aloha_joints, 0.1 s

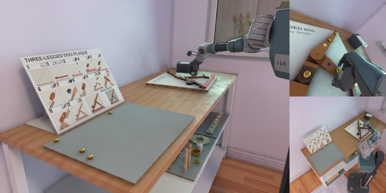R joints 105 130 -107 62 66 -46 30, -18 -853 37, 1 0 -100, 4 -100 0, 12, tips 18 28 106, 18 66 108, 6 44 73, -10 40 65, -22 39 59. Torso joints 653. Base. Camera 702 527 368, -24 -92 -31, -97 26 0
[1.830, 2.276, -1.863, 1.090, 1.145, -0.810, 0.525, 0.12, 0.018, 0.028, 0.106, 0.018, 0.066, 0.108, 0.006, 0.044, 0.073, -0.010, 0.040, 0.065, -0.022, 0.039, 0.059, 0.653, 0.000, 0.000, 0.000]

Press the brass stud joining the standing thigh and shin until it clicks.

[1.795, 2.279, -1.823, 1.108, 1.178, -0.869, 0.509, 0.12, 0.018, 0.029, 0.106, 0.017, 0.065, 0.107, 0.006, 0.044, 0.074, -0.010, 0.040, 0.066, -0.021, 0.039, 0.059, 0.653, 0.000, 0.000, 0.000]
